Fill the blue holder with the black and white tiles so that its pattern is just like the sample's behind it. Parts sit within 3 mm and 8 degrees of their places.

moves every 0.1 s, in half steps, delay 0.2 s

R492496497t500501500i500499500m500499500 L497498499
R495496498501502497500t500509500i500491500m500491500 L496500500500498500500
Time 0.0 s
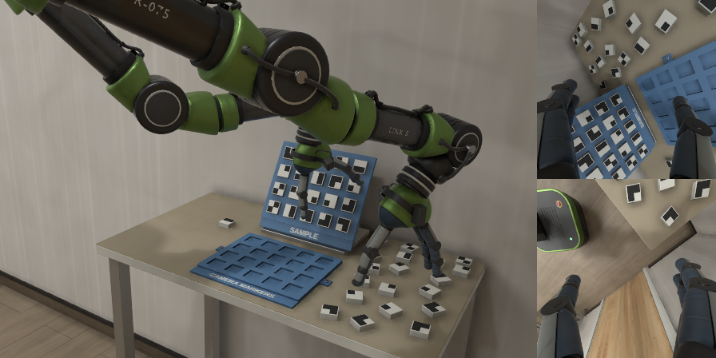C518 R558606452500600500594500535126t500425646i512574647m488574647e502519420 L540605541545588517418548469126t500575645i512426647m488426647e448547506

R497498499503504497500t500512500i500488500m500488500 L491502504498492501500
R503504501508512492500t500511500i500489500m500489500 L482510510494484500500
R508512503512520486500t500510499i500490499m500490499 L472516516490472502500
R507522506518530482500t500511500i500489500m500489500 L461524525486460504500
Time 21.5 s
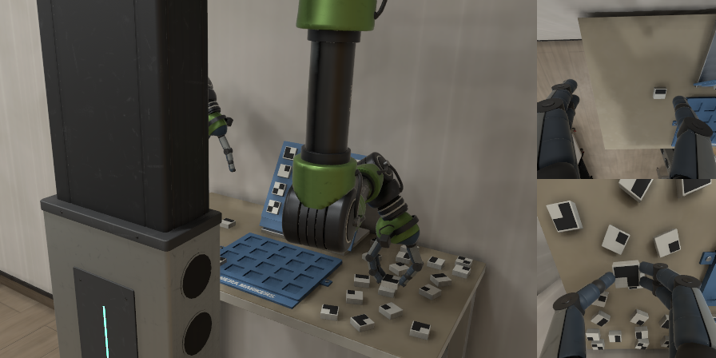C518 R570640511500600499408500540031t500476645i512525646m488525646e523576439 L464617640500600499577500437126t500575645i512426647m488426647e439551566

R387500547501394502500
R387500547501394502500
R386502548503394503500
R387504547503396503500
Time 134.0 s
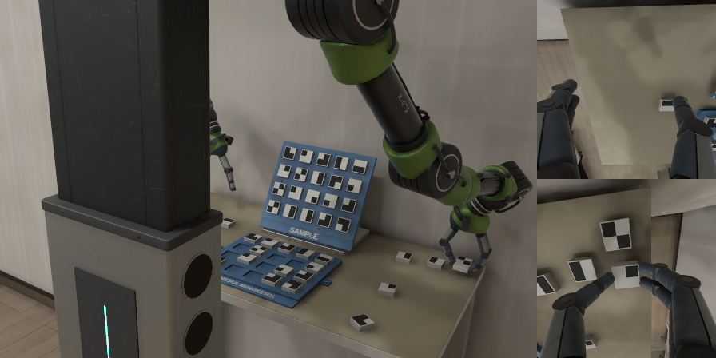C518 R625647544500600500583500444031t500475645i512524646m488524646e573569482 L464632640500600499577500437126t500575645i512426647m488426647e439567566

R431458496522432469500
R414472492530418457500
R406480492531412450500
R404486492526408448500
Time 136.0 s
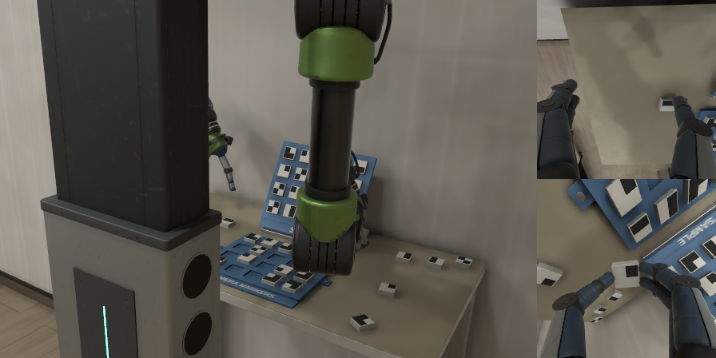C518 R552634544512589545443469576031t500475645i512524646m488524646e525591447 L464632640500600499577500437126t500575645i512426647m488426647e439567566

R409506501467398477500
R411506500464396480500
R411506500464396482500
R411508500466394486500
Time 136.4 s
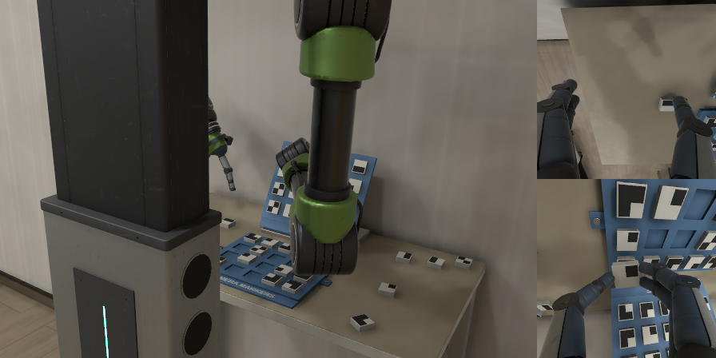C518 R538635544505594534409490540031t500475645i512524646m488524646e525591447 L464632640500600499577500437126t500575645i512426647m488426647e439567566

R411508500469394489500
R410508498475394491500
R410510498479394491500
R419518497485404495500
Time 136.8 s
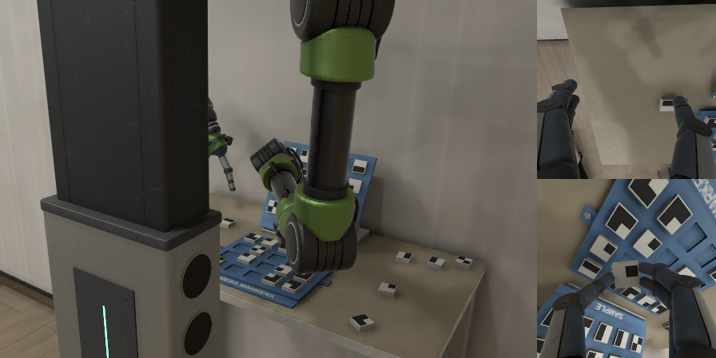C518 R521637545500599512404503473031t500475645i512524646m488524646e524591449 L464632640500600499577500437126t500575645i512426647m488426647e439567566

R430528499490418498500
R452534498496444500500
R473536498498466501500
R490524496501486502500
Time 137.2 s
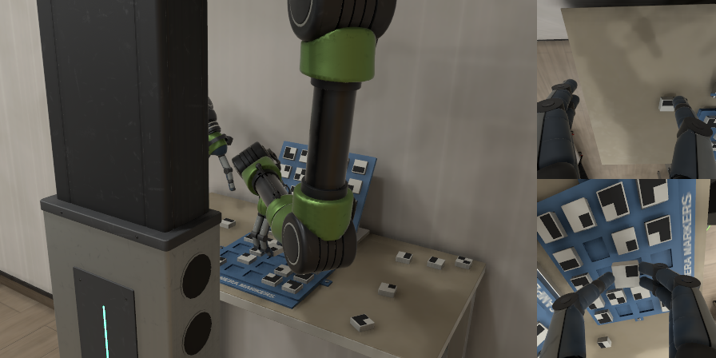C518 R507640544501600500434501425031t500475645i512524646m488524646e523591449 L464632640500600499577500437126t500575645i512426647m488426647e439567566

hold
hold
hold
hold
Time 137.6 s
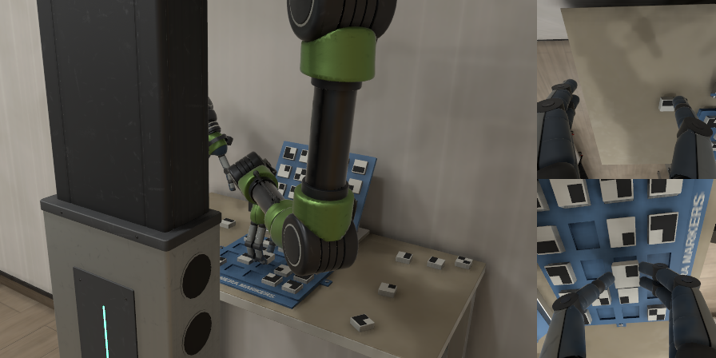C518 R503645544501600500446500416031t500475645i512524646m488524646e523591449 L464632640500600499577500437126t500575645i512426647m488426647e439567566

hold
R501500497
R503500497
hold
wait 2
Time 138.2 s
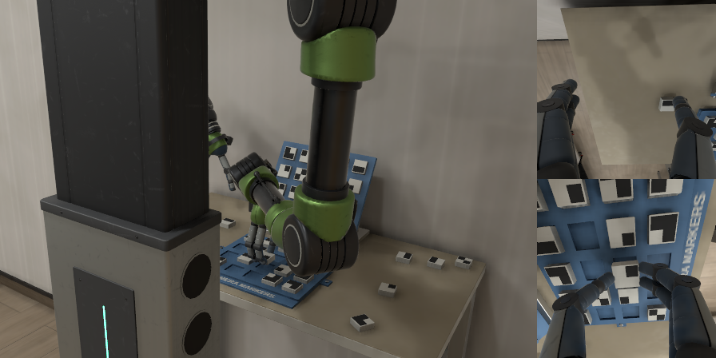C518 R503645544500600500446500416031t500475645i512524646m488524646e524591448 L464632640500600499577500437126t500575645i512426647m488426647e439567566

R500508500
R500516500500504500500
R500520500
R501518497
R501516497
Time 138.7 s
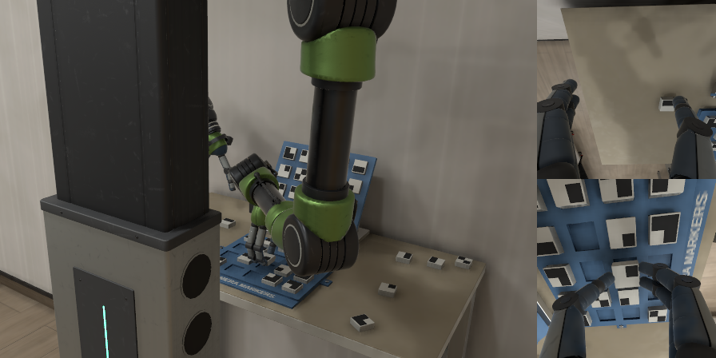C518 R503646544500600500445500416031t500475645i512524646m488524646e524591448 L464632640500600499577500437126t500575645i512426647m488426647e439567566

R501512497t500505499i500495499m500496499
Rt500502500i500498500m500498500
Rt500499500i500501500m500501500
Rt500498500i500502500m500502500
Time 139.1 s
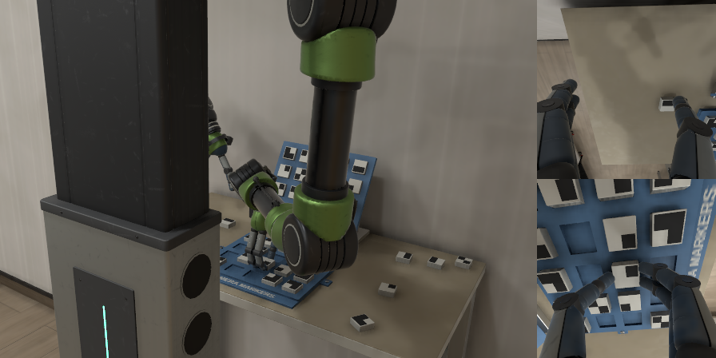C518 R503649544500600500444500417032t500475645i512524646m488524646e523591449 L464632640500600499577500437126t500575645i512426647m488426647e439567566

Ri500502500m500502500
hold
Rt500499500
Rm500501500
Ri500502500
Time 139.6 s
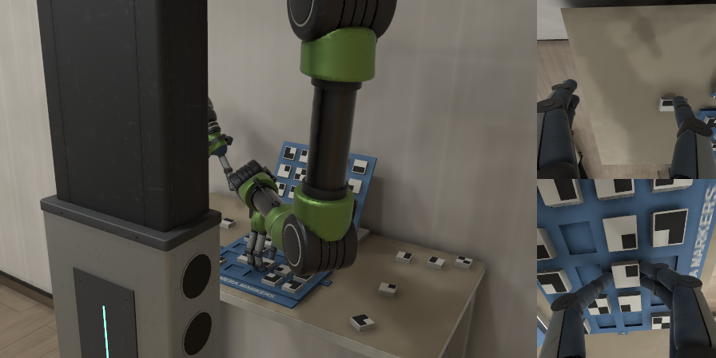C518 R503649545500600500444500417035t500473645i512525646m488526646e523591449 L464632640500600499577500437126t500575645i512426647m488426647e439567566

Rm500502500
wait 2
R501492497
R501480497
R501464497m500499500
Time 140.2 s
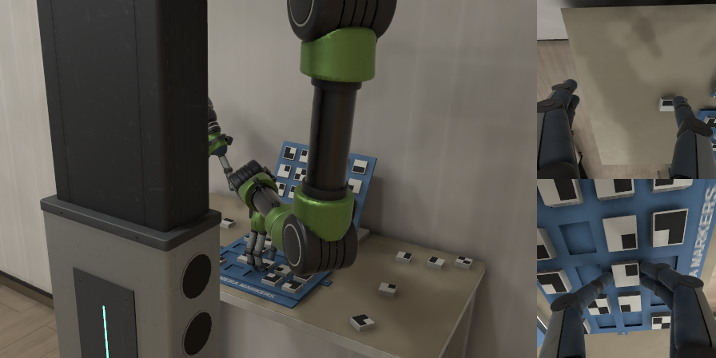C518 R503649544500600500444500417037t500473645i512527646m488527646e523591449 L464632640500600499577500437126t500575645i512426647m488426647e439567566

R504454498t500499500m500499500
R522452500500510500500m500500501
R549458503500522500500t500497500i500503500m500502500
R587472507500540500500
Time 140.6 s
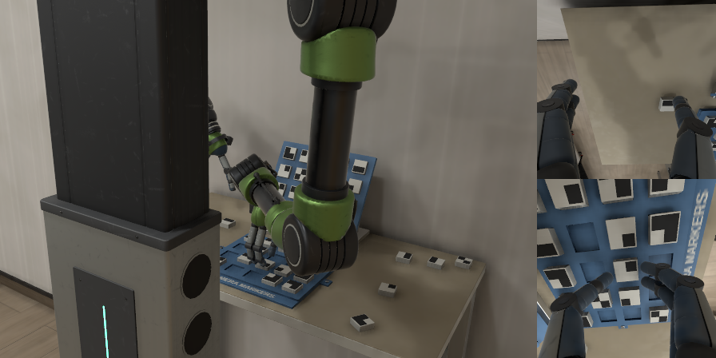C518 R504645544500600500444500417037t500472645i512527646m488527646e523591449 L464632640500600499577500437126t500575645i512426647m488426647e439567566

R621484510500556500500m500502500
R644492512500566500500
R654496512500570500500
R659498512501572497500
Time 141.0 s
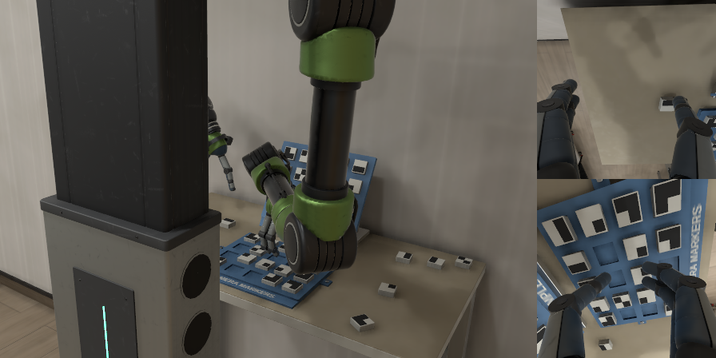C518 R515639546500600500430500429042t500470645i512530646m488529646e524591449 L464632640500600499577500437126t500575645i512426647m488426647e439567566

R661500513501572497500
R661498513501572497500
R661498513499570498500
R661498513499568498500
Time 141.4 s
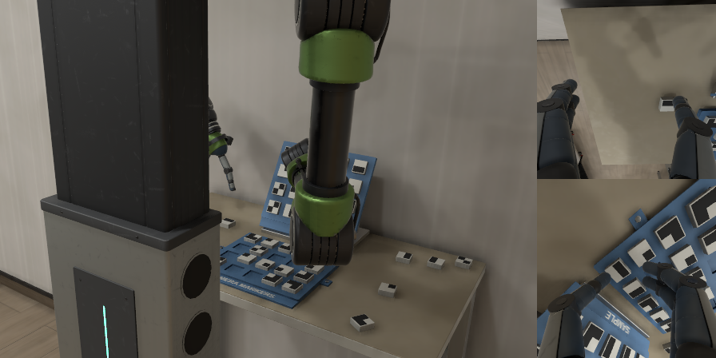C518 R542639548499600500407499463043t500470645i512530646m488529647e525591455 L464632640500600499577500437126t500575645i512426647m488426647e439567566

R661498513499564498500
R661500513499562498500
R661498513499562498500
R661500513499560498500
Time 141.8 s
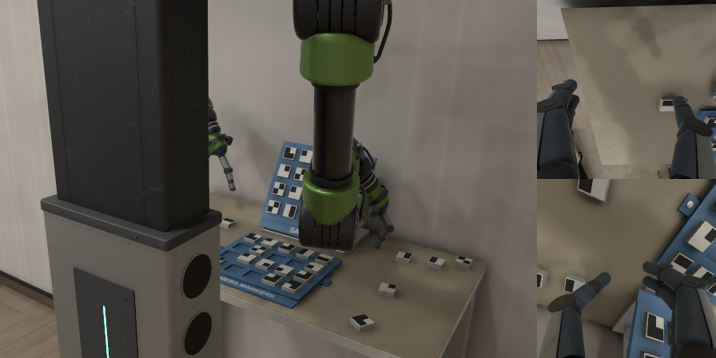C518 R568639551499600500400499502043t500470645i512530646m488529647e530588467 L464632640500600499577500437126t500575645i512426647m488426647e439567566

R657502513501556497500
R641510511501548497500
R618518507501540497500
R580524504499526498500
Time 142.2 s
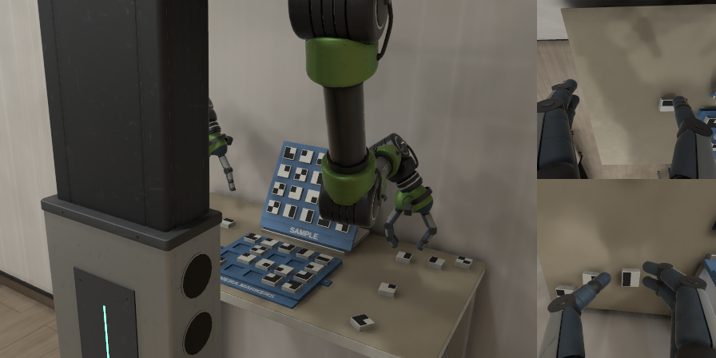C518 R595640553499600500407499537043t500470645i512530646m488529647e542582481 L464632640500600499577500437126t500575645i512426647m488426647e439567566

R546526500499516498500
R517518499
hold
R501500497502500499500
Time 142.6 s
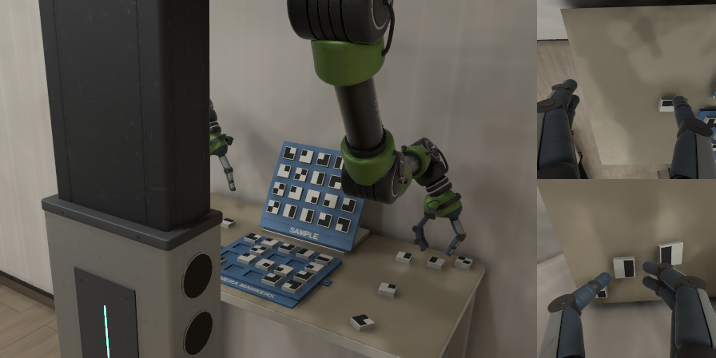C518 R612643555500600500415500553043t500470645i512530646m488529647e552574491 L464632640500600499577500437126t500575645i512426647m488426647e439567566

hold
hold
hold
R500516500
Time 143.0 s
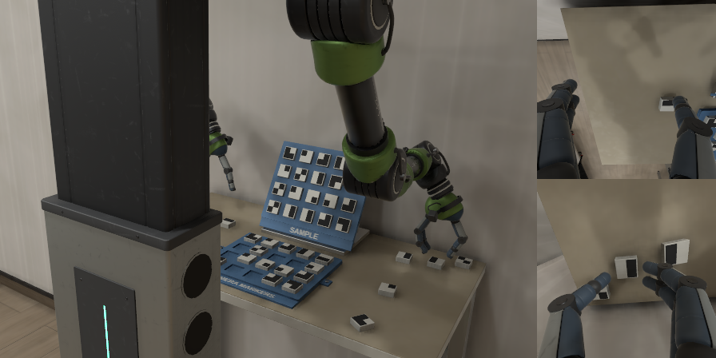C518 R612645555500600500416500554043t500470645i512530646m488529647e553574491 L464632640500600499577500437126t500575645i512426647m488426647e439567566

R500530500
R500538500
R500532500t500503500i500496500m500496500
R499522498t500510500i500489500m500495500
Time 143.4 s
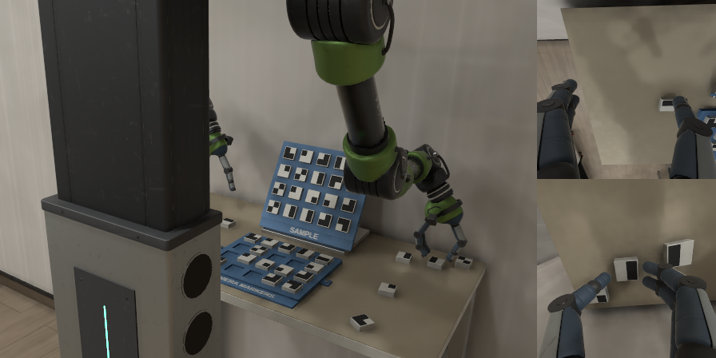C518 R613648555500600500416500554043t500470645i512530646m488529647e553573492 L464632640500600499577500437126t500575645i512426647m488426647e439567566

Rm500495500
Rt500504500i500496500m500495500
Rt500501500i500499500m500499500
Rt500504499i500496499m500497499
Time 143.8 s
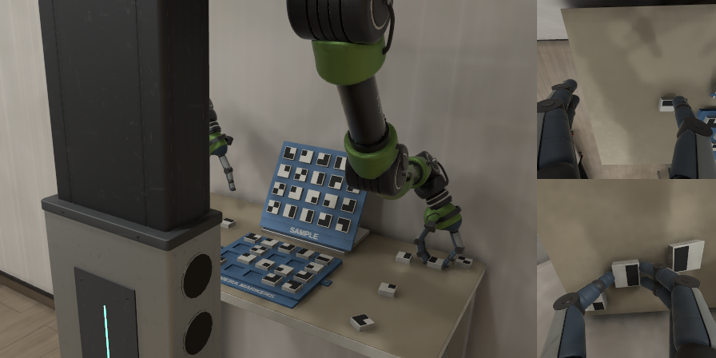C518 R613651555500600500416500554033t500475646i512524647m488526647e554572493 L464632640500600499577500437126t500575645i512426647m488426647e439567566

Rt500508497i500494498m500495498
Rt500510497i500493498m500494498
Ri500493498
R498490496i500492498m500494499
R498478496
R499464498
R497454499500502500500
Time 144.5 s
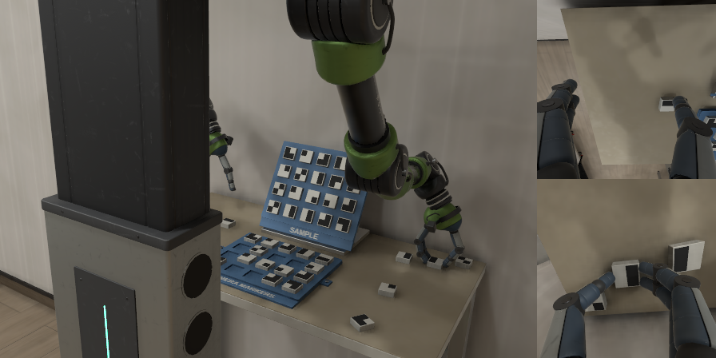C518 R613652555500600500416500554031t500476645i512524646m488525646e554572493 L464632640500600499577500437126t500575645i512426647m488426647e439567566

R485448495502514499500
R468446492507530497500
R441454483520550492500
R417464478533568486500
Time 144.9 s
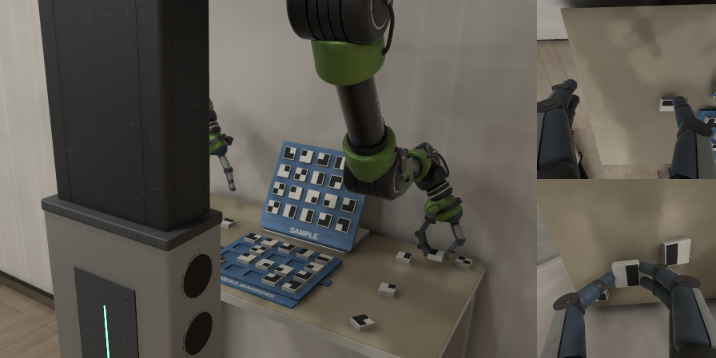C518 R612645555500600500417500556031t500476645i512524647m488525647e553574491 L464632640500600499577500437126t500575645i512426647m488426647e439567566

R402476473548578484500
R396482474558584489500
R391486472562586498500
R386490471561588511500
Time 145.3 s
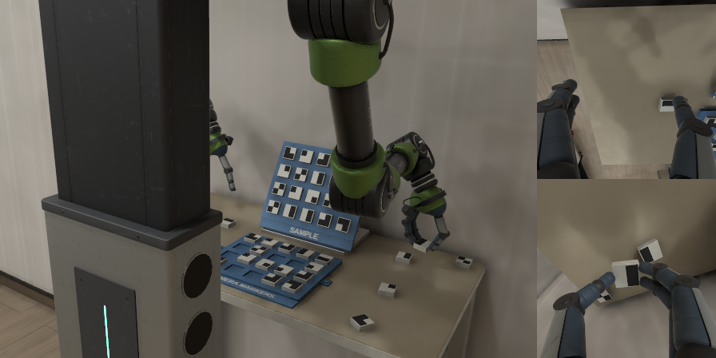C518 R602639553508599512436496577031t500476645i512524647m488525647e544582482 L464632640500600499577500437126t500575645i512426647m488426647e439567566

R384492470558586526500
R382494471557584537500
R378494473549584549500
R376496472540584559500
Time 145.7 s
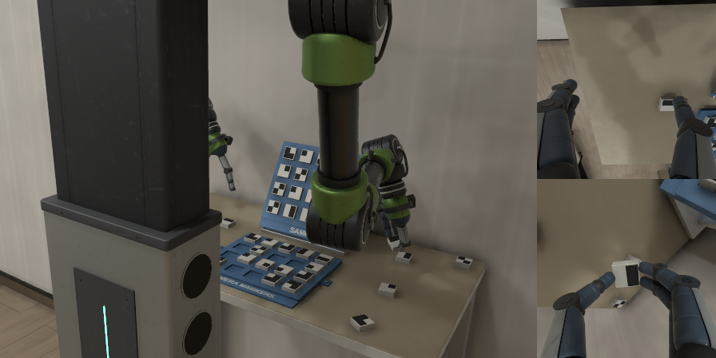C518 R582636549522589541486462591031t500476645i512524647m488525647e533589463 L464632640500600499577500437126t500575645i512426647m488426647e439567566

R374500472526582567500
R372502473515580572500
R371504476504580572500
R371504476493582572500
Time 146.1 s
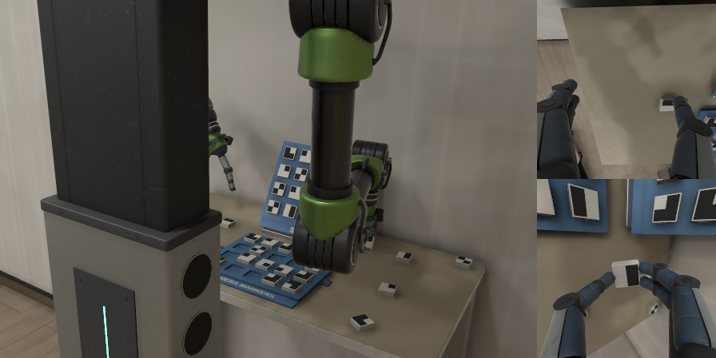C518 R561635545520583552541445572031t500476645i512524647m488525647e526591449 L464632640500600499577500437126t500575645i512426647m488426647e439567566

R369506477483584568500
R369508477472586564500
R369510477463586552500
R369512477455588543500
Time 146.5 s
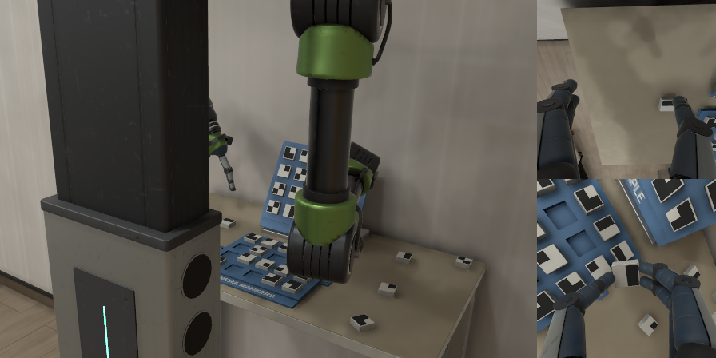C518 R540636541509590544587471541031t500476645i512524647m488525647e524591442 L464632640500600499577500437126t500575645i512426647m488426647e439567566

R367514477452590531500
R365516478453592522500
R374520479464586513500
R390526481477576507500
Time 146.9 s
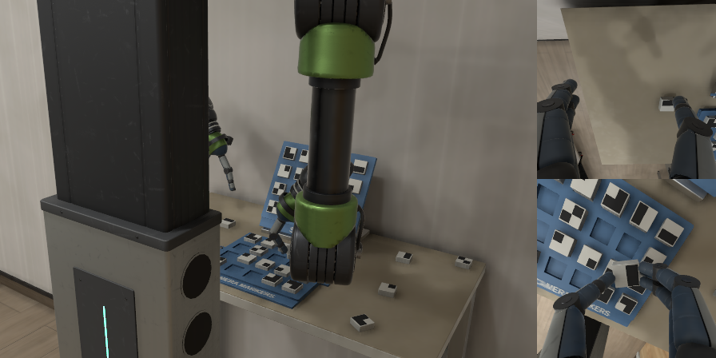C518 R518638537501598518600500495031t500476645i512524647m488525647e524591440 L464632640500600499577500437126t500575645i512426647m488426647e439567566

R422530485488554503500
R454532489496534502500
R480522493
R492512497
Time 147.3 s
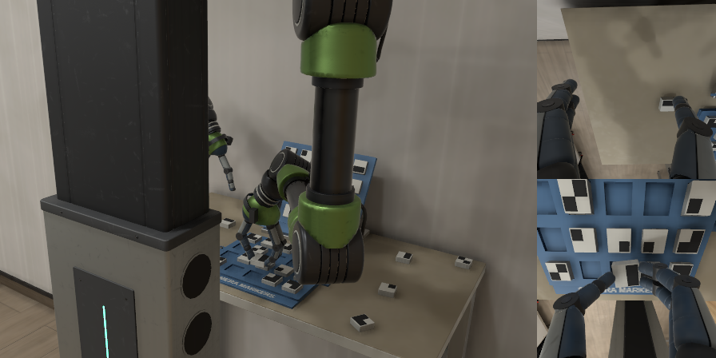C518 R500641534501600501589500455031t500476645i512524647m488525647e526591439 L464632640500600499577500437126t500575645i512426647m488426647e439567566

hold
hold
hold
hold
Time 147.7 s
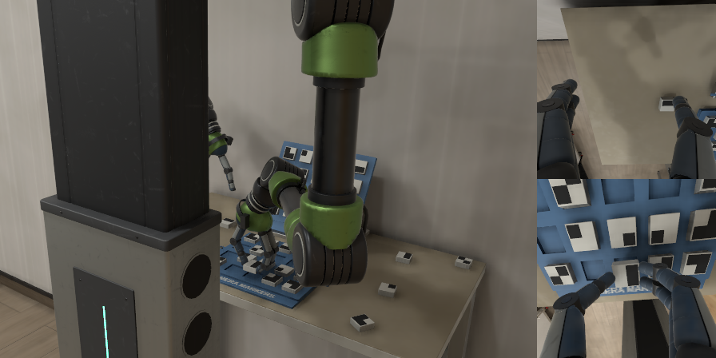C518 R496645533500600500584500446031t500476645i512524647m488525647e526591438 L464632640500600499577500437126t500575645i512426647m488426647e439566566

R501508497500502500500
R500516496501504502500
R500522496
R498518496
R499514498
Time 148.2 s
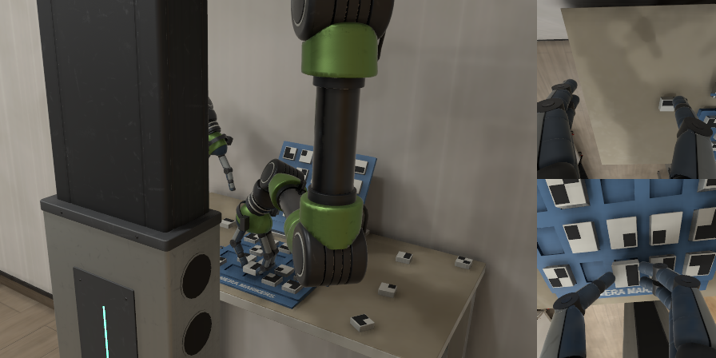C518 R496647533500600500583500445031t500476645i512524647m488525647e526591438 L464632640500600499577500437126t500575645i512426647m488426647e439566566

R499512498t500506499i500494499m500495499
Rt500502500i500498500m500498500
Rt500499500i500501500m500501500
Rt500498500i500502500m500502500
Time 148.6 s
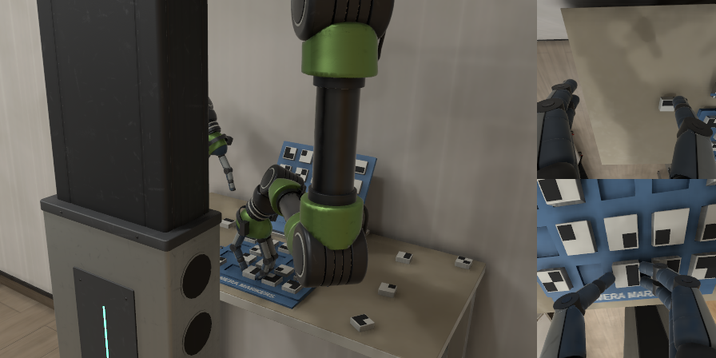C518 R496649533500600500583501445032t500476645i512524647m488525647e526591438 L464632640500600499577500437126t500575645i512426647m488426647e439566566

Rt500498500i500503500m500503500
R501502497500500500500
hold
Rm500502500
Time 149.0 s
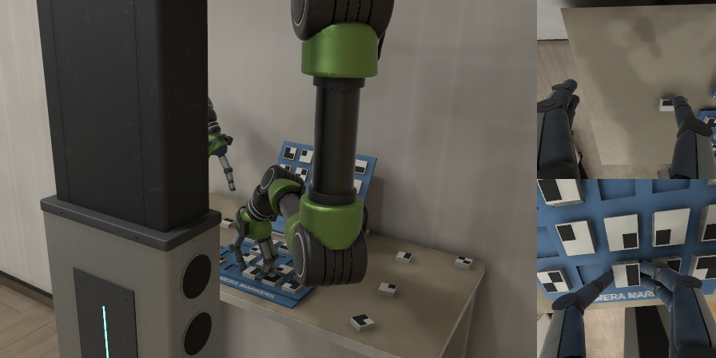C518 R496649533500600500583501445035t500473645i512526646m488526646e526591438 L464632640500600499577500437126t500575645i512426647m488426647e439566566

Ri500502500m500503500
Rt500499499
Ri500503500
Rm500502501
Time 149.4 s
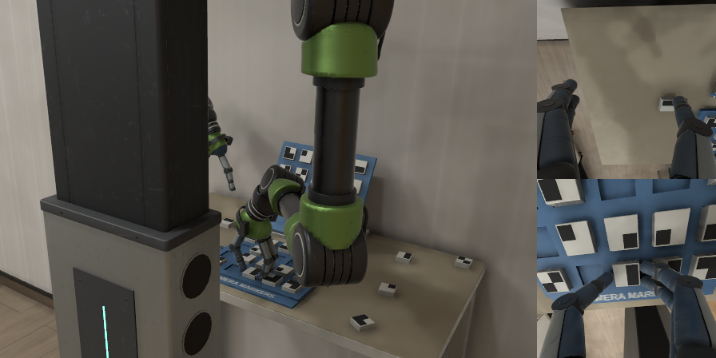C518 R496649533500600500583500445037t500473645i512527646m488528646e526591438 L464632640500600499577500437126t500575645i512426647m488426647e439566566

hold
Ri500502501
Rt500500501i500502501
R500496496m500503501
R500488496
R500474496
R501460497i500501500
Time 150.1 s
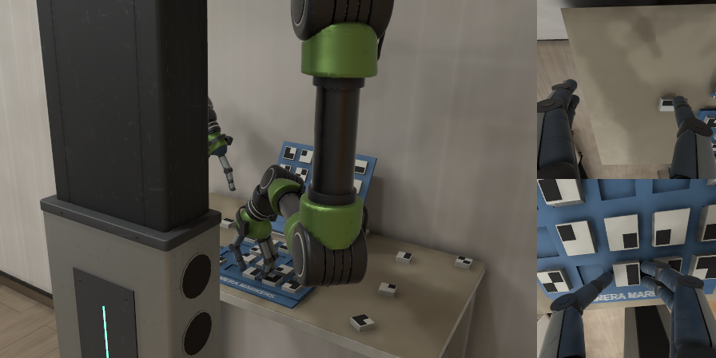C518 R496649533500600500583500445038t500472645i512528646m488528647e526591438 L464632640500600499577500437126t500575645i512426647m488426647e439566566

R514454496t500499500i500499500m500498500
R534456492500498500500
R566468488500494500500t500497500i500501500m500500499
R600480480500490500500
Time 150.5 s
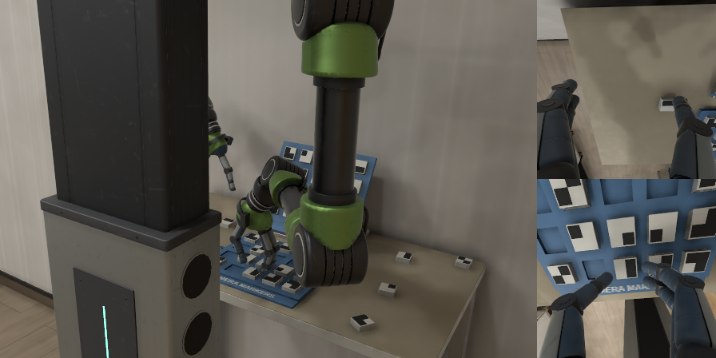C518 R497643533500600500583501445040t500472645i512529647m488530647e526591438 L464632640500600499577500437126t500575645i512426647m488426647e439567566

R627492477499490498500
R643496473499490498500
R647498473499492498500
R651500472499494498500
